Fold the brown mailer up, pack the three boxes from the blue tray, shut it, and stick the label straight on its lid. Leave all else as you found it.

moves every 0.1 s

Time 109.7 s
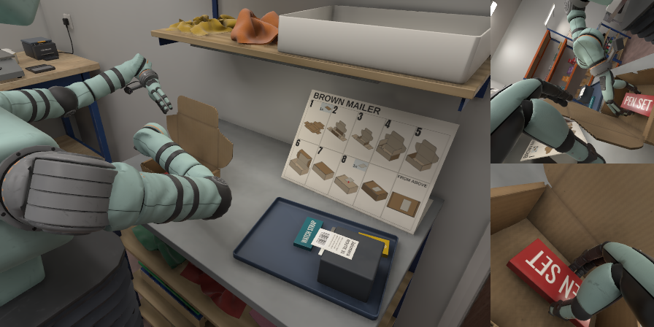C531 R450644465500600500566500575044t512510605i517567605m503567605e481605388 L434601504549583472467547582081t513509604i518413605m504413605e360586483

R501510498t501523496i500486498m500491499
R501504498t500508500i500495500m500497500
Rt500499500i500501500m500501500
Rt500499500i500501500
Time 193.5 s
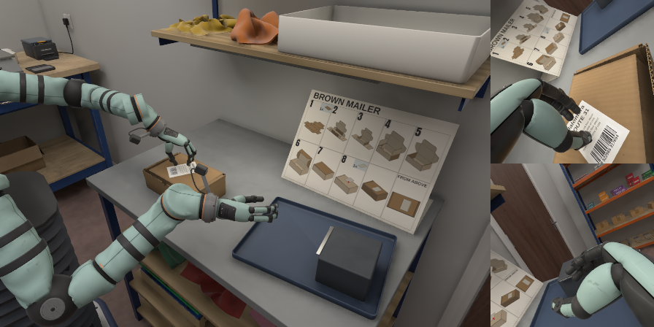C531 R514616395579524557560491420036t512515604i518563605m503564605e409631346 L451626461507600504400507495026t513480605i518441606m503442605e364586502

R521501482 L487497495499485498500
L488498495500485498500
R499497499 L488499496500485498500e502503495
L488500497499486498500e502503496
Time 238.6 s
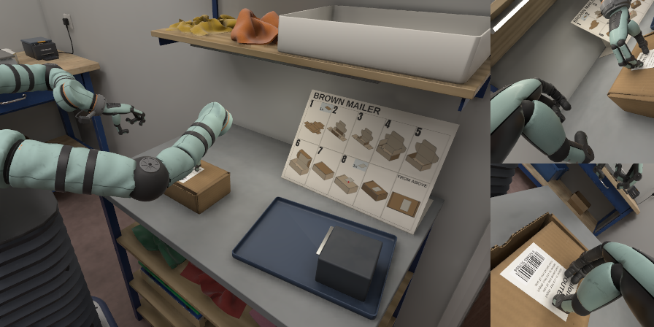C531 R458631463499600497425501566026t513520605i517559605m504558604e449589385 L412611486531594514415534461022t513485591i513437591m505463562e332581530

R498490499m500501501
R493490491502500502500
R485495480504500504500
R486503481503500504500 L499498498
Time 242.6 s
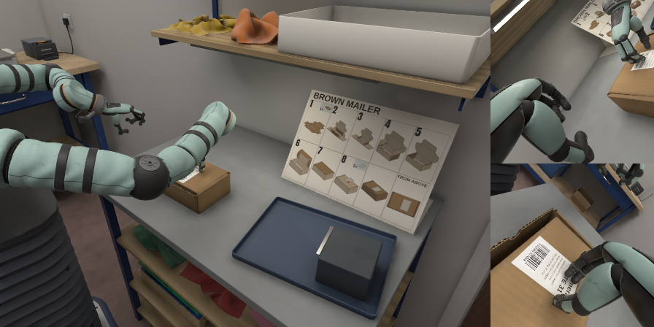C531 R462630461501600495425504566027t513520605i517559605m504559605e450588384 L412611486531594514415534461022t513485591i513437591m505463562e332581530

R500485498t500498500i500501500m500502500
R506474491500504500500t500496500i500504500m500504500
R516467480501509500500t500499500i500501500m500501500
R523469471501511500500t500494500i500506500m500505500
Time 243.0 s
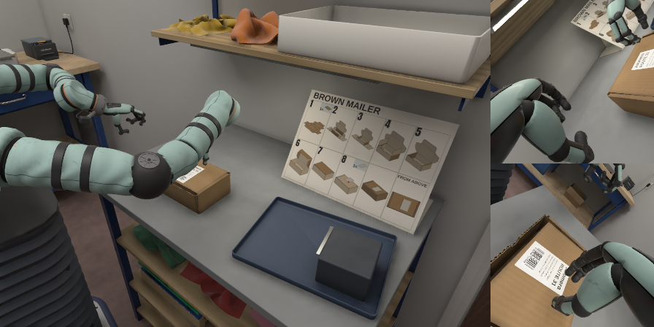C531 R467619455501600496431503573031t513517605i517561605m503562605e452583379 L412611486531594514415534461022t513485591i513437591m505463562e332581530

R527476467501512500500t500499500i500501500m500501500
R530482465501513500500t500493500i500506500m500506500
R531485464501513500500t500499500i500501500m500502500
R531488464501512500500t500494500i500506500m500506500
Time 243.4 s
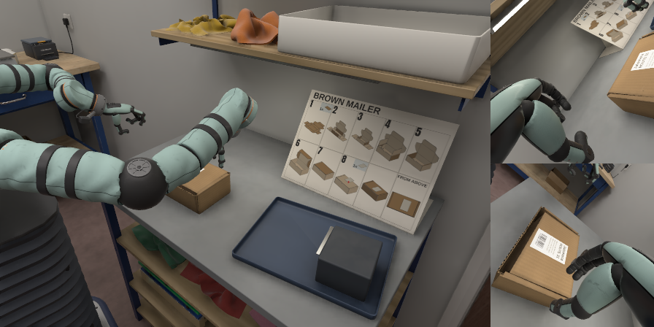C531 R479613441500600498445502583040t512513605i517566605m503566605e454578365 L412611486531594514415534461022t513485591i513437591m505463562e332581530

R531490465501512499500t500499500i500501500m500502500
R532491464501513499500t500494500i500506500m500505500
R532491465501513500500t500490500i500510500m500509500
R521494475501508500500t500488500i500511500m500511500
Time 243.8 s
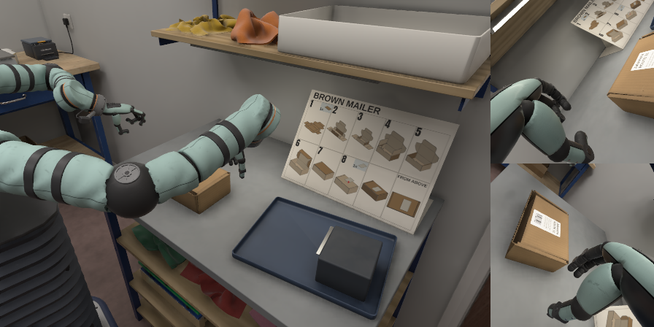C531 R494609425500600500462500593051t512508605i518571605m503571605e453575356 L412611486531594514415534461022t513485591i513437591m505463562e332581530

R507497490500503499500
hold
hold
R486503515500495500500t501500500i500498500m500499500
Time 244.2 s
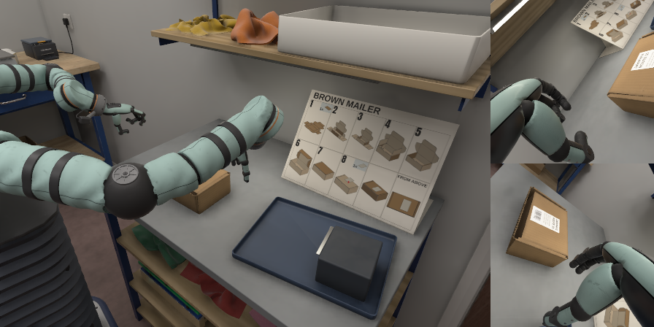C531 R496609424500600500464500593067t512499605i518579605m503579605e453575355 L412611486531594514415534461022t513485591i513437591m505463562e332581530

R474508529500489501500t500506500i500492500m500493500
R470510533500487501500t500511500i500487500m500488500
R470510534500487502500t500511500i500487500m500488500
R470510533501488502500t500511500i500488500m500488500
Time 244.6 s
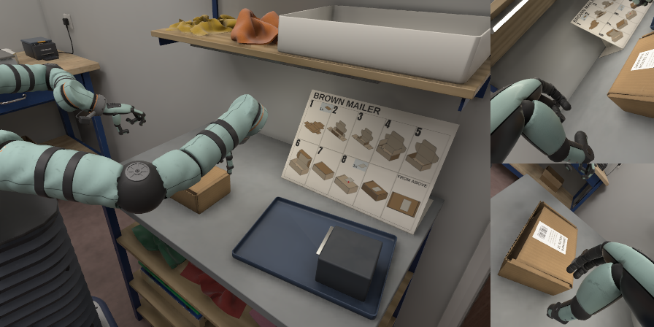C531 R485614437498600500448499586048t513508605i518567605m503569605e453579363 L412611486531594514415534461022t513485591i513437591m505463562e332581530

R470509533501488501500t500510500i500495500m500490500
R470510532501487501500t500510500i500495500m500495500
R469511531501487502500t500499500i500499500m500499500
R469512530500488502500t501506499i500493499m500497499
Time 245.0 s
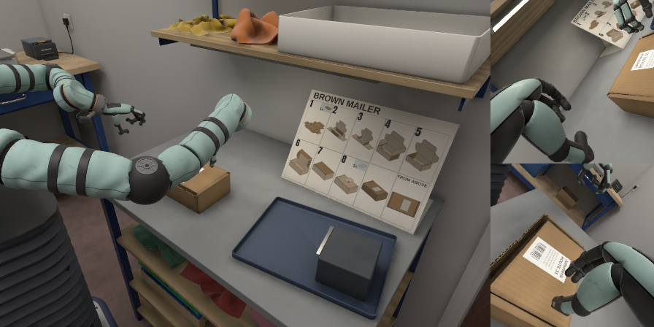C531 R470620453496600500431497572032t513516605i517560605m503561605e452583375 L412611486531594514415534461022t513485591i513437591m505463562e332581530

R469515528500489501500t500501500i500499500m500498500
R471519525501492500500t500507499i500497500m500497500
R476522520t501516496i500492498m500495498
R486519511t500501500i500501500m500499500
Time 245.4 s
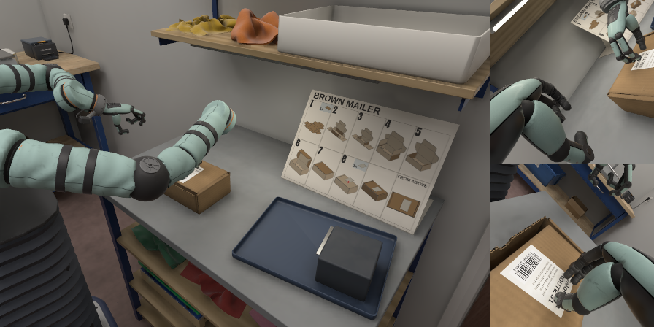C531 R460628463495600500424496565022t513523604i517556605m503558605e449589385 L412611486531594514415534461022t513485591i513437591m505463562e332581530

R494513503500500500500t500497501m500501501
R498506499499500499500m500503501
R500504499498500497500t499494501
R500504499t500493501
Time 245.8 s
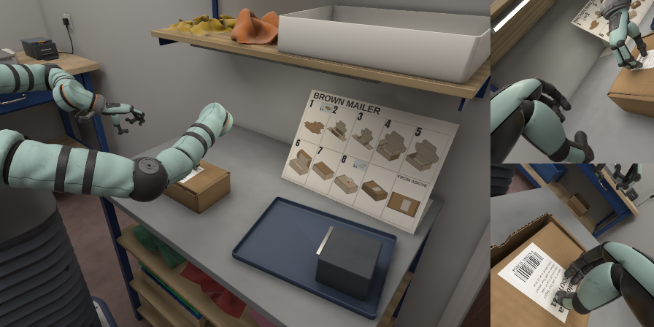C531 R458631464498600498424499565021t513525604i518559605m504557604e448590386 L411611486531594514415534461022t513485591i513437591m505463562e332581530

Rt499492501m500503501
Rt499492502m500504502
Rt499491502i500501501
R501503498t499490502m500505502
R501498498t499489501
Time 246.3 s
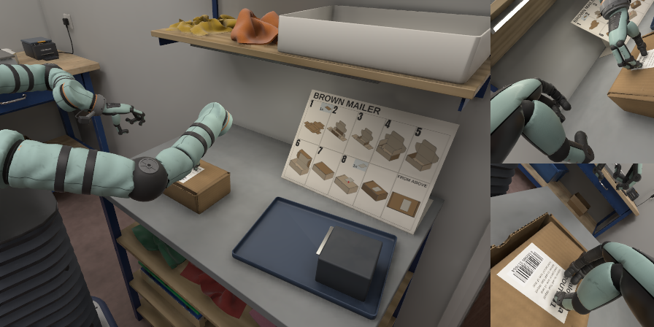C531 R458631464498600498424499565022t513523604i518559605m504557604e448590386 L412611486531594514415534461022t513485591i513437591m505463562e332581530

R499493496t499489501m500505502
R492493486501500501500e504498483
R485497477502500502500t500503500m500499500
R488503482501500502500t500506499
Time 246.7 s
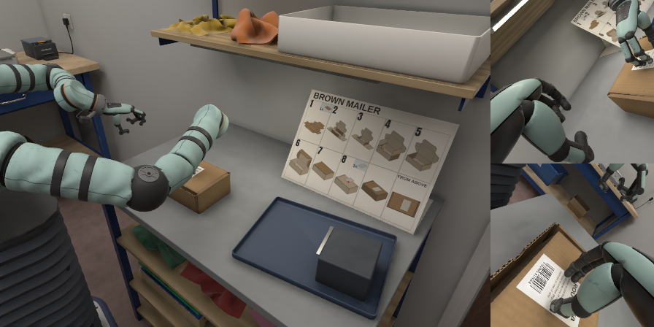C531 R455630458496600500424497565033t512515605i518559606m504561606e450590378 L412611486531594514415534461022t513485591i513437591m505463562e332580530

R495507493m500497499
R499506500498500499500
R500504501497500498500t500503500
R500499500498500498500t500502500i500499499
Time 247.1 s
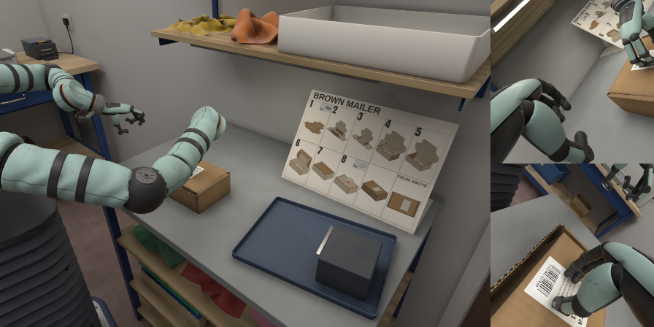C531 R454631457497600498424499565029t512517604i518559606m504559605e449591377 L411611486531594514415534461022t513485591i513437591m505463562e332580530

R499493497t501506499i500496499m500498500
R491493488501500502500t500501500i500500499m499500500
R484497479502500503500i500501500
R487503484502500502500m500501500
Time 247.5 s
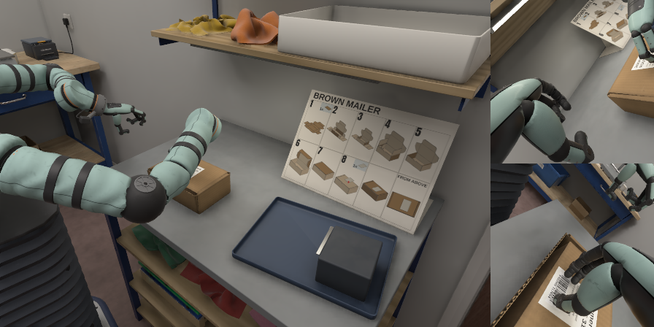C531 R450630452496600499424498565026t513520604i518558605m503559605e450591371 L412611486531594514415534461022t513485591i513437591m505463562e332581530

R494508494
R498507499499500499500
R499504500497500497500
R500498500
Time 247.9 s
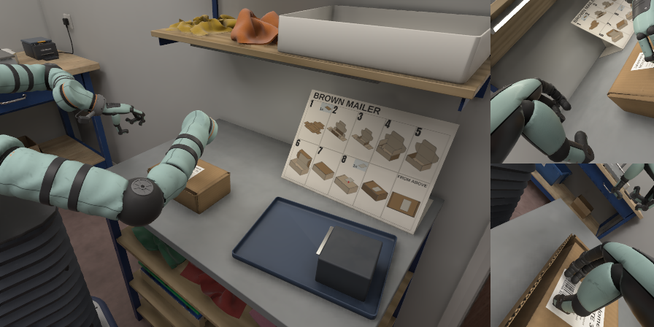C531 R449631451498600497424500566027t512520604i518559605m504559604e449592370 L412611486531594514415534461022t513485591i513437591m505463562e332580530

R501492499m500500501
R507492495499500499500
R510497491498500497500
R506504493498500498500
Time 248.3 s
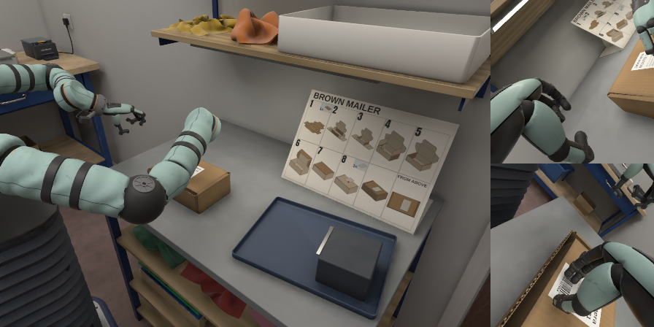C531 R453630449501600495425503566026t512520604i518559605m504559605e450590369 L412611486531594514415534461022t513485591i513437591m505463562e332581530

R502508497
R500506499
R500504499
R501497499m500501501
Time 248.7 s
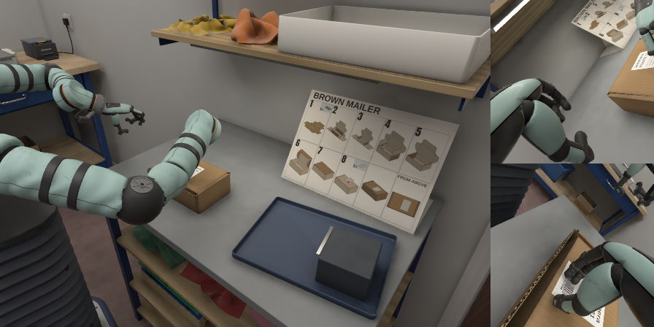C531 R453631449500600496425503566026t512520604i517558605m504558604e450591369 L411611486531594514415534461022t513485591i513437591m505463562e332580530

R502491501
R509492511m500501501
R514497519
R509503514
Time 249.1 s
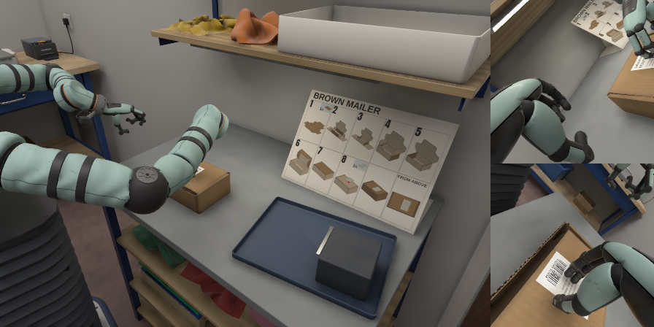C531 R458630454500600495424503565027t512520604i517559605m504559606e451589375 L412611486531594514415534461022t513485591i513437591m505463562e332581530

R502507505
R499506500m500499499
hold
R501497499m500501501
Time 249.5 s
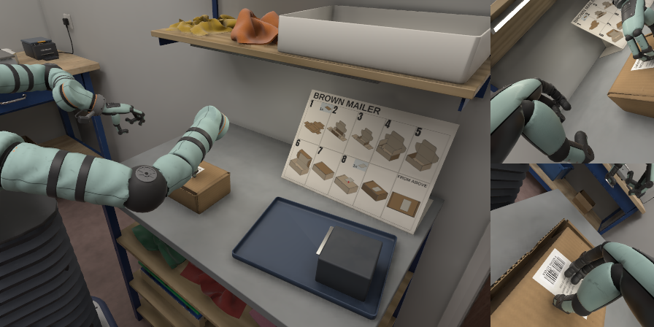C531 R458631455500600495425503566026t512520604i517559605m504558604e450590377 L412611486531594514415534461022t513485591i513437591m505463562e332580530

R502491501m500502501
R506492512500500500500m500501501
R509497521
R506503516
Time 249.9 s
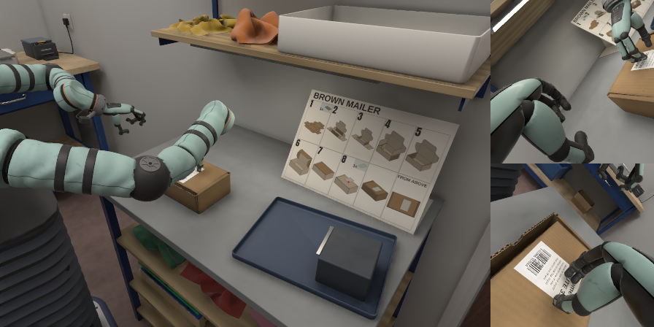C531 R461630461500600495424503565027t512520604i517559605m504559606e450588383 L412611486531594514415534461022t513485591i513437591m505463562e332581530

R501507506501500500500
R500506500503500502500
R500503498503500503500
R500495498502500502500
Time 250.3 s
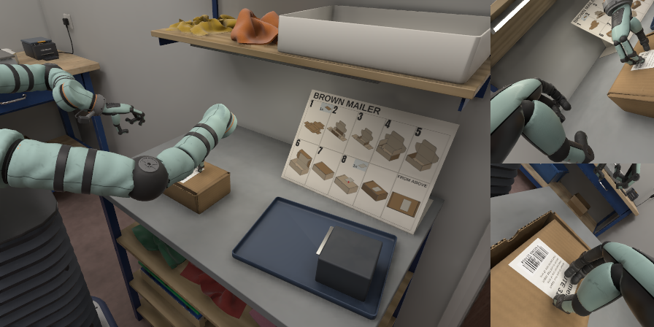C531 R461631461497600498424499565026t512520604i517559605m504558604e449589385 L411611486531594514415534461022t513485591i513437591m505463562e332581530

R502484497501501501500t500496500i500503500m500505501 Lt500503500i500497500
R509472488500506500500t500493500i500506500m500507500 Lt499507501i499493501
R517466477500510499500t500497500i500503500m500503500 Lt500502500i500498500
R524470469500512499500t500494500i500506500m500506500 Lt499505501i499494502
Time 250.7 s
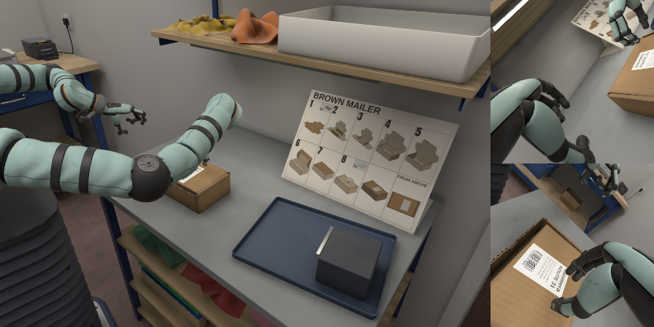C531 R467619455497600500432499573036t512515604i518563605m503564605e452584378 L412611486531594514415534461028t513489591i513432592m505463562e332581530

R528478465500513499500t500498500i500502500m500502500 Lt500502500i500499499
R530484464500513499500t500492500i500507500m500507500 Lt500507506i500493506
R531486465500512499500t500498500i500502500m500501500 Lt500505505i500496504
R531488465499512499500t501493500i500507500m500506500 Lt500507508i500491509
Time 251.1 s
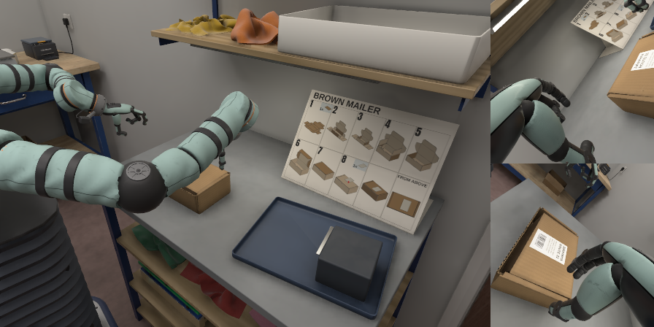C531 R481613439499600500447499585045t512510604i518568605m503568605e453579364 L412611486531594514415534461038t513495596i513426597m505463562e332581530

R531490465499512499500t501498500i500502500m500501500 Lt500509509i500489509
R532492464500513499500t500493500i500507500m500507500 Lt500514507i500486506
R530493466500512499500t500489500i500510500m500511500 Lt502512503
R517495480499507499500t500486500i500515500m500516500 Lt500506500
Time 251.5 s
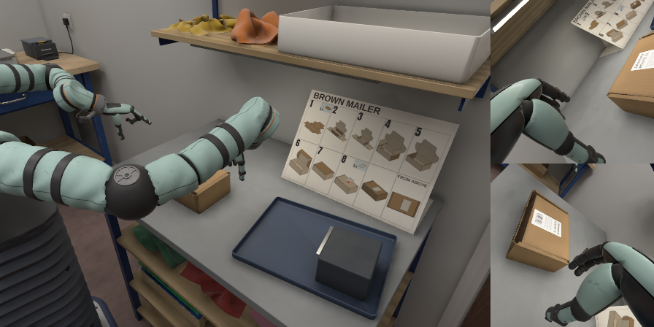C531 R494610425499600500462499593058t512504605i518575605m503575606e453576356 L412611486531594514415534461058t513508604i512411604m505463562e332581530

R504497494t500485499m500515500 Lt499503499
R499498500
Ri500504499
hold
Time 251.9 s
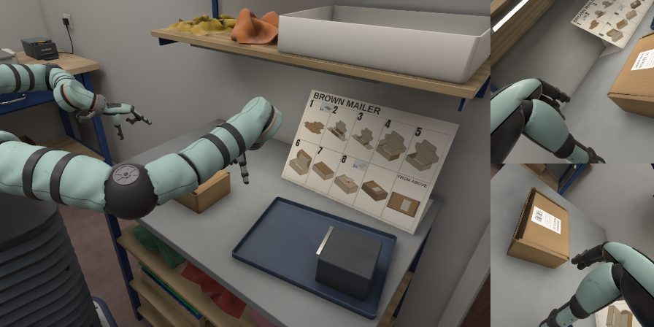C531 R496610424500600499464501593081t512490603i518588605m503589606e453575355 L412611486531594514415534461060t512510603i512412604m505463562e332581530

hold
hold
hold
hold
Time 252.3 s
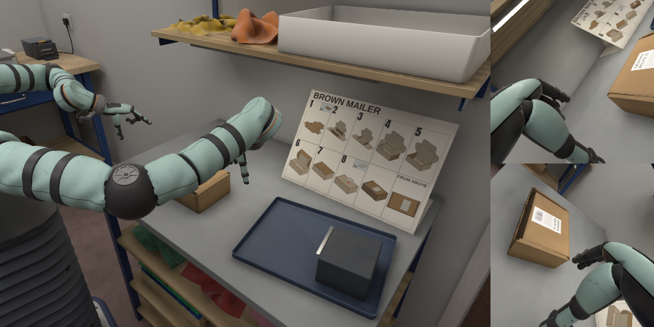C531 R496610424500600499464501593081t512489603i518589604m503590606e453575355 L412611486531594514415534461060t512510603i512412604m505463562e332581530

hold
hold
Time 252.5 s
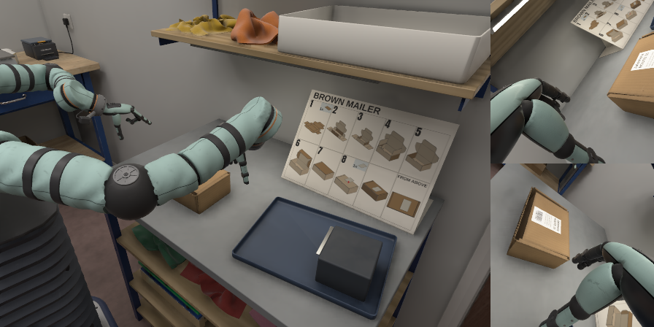C531 R496610424500600499464501593081t512489603i518589604m503590606e453575355 L412611486531594514415534461060t512510603i512412604m505463562e332581530

hold
hold
hold
hold
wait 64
done
